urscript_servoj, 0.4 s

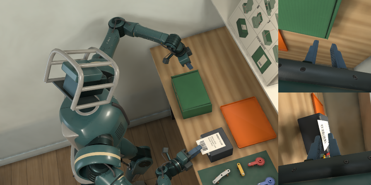R joints 69 45 -123 119 -50 -57 33, 445 -68 83, 82 55 -16, 16 5 99, 18. L joints 78 75 -81 110 -108 75 44, 477 379 154, 34 5 -94, -13 99 1, 30. Torso joints 397. Base. Camera 352 -807 1591, -8 59 -80, 98 -7 -16
servoj([1.2045, 0.7777, -2.1461, 2.0813, -0.8763, -1.0003, 0.5757]) # right
rq_move(213) # right
servoj([1.3675, 1.3048, -1.4088, 1.9144, -1.8765, 1.3072, 0.7655]) # left
rq_move(186) # left
set_torso([0.397])
set_base([0.000, 0.000, 0.0000])

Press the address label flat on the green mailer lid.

servoj([1.2015, 0.7426, -2.1275, 2.0472, -0.8527, -0.9930, 0.5741]) # right
set_base([0.000, 0.000, 0.0001])
